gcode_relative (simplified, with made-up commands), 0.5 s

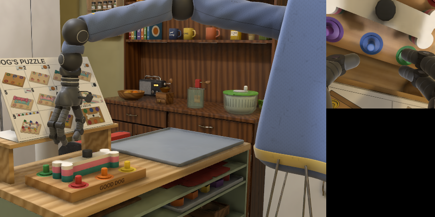R 810 215 1022, 2 5 -100, -24 97 5, 65, tips 0 -45 173, 15 42 175, -15 42 174. Base. Camera -244 1116 1338, 58 -80 -15, -81 -59 1

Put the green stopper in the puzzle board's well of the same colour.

G91 G1 X-16.3 Y-112.2 Z24.0 A-1.0 B-0.2 C0.0 S70.5
M100 (thumb) 0.0 0.3 0.6
M100 (index) 0.0 4.5 1.6
M100 (middle) 0.0 4.5 1.6
